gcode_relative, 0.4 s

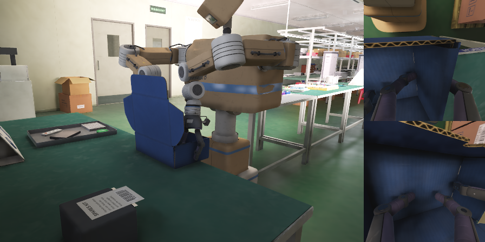R 349 -18 828, 10 41 -91, -3 91 41, 41, tips 0 -27 145, 0 30 147. L 336 113 824, 18 16 -97, 0 99 16, 32, tips 0 26 146, 0 -23 146. Base. Camera 950 749 1159, -65 -73 -23, -75 66 1

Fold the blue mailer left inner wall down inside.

T1 G91 G1 X0.0 Y0.0 Z0.0 A0.0 B0.0 C0.0 S64.9
T2 G91 G1 X-0.1 Y3.5 Z0.2 A0.0 B0.0 C0.0 S0.0
T2 M100 (thumb) 0.0 -17.5 -7.2
T2 M100 (index) 0.0 24.2 -9.6
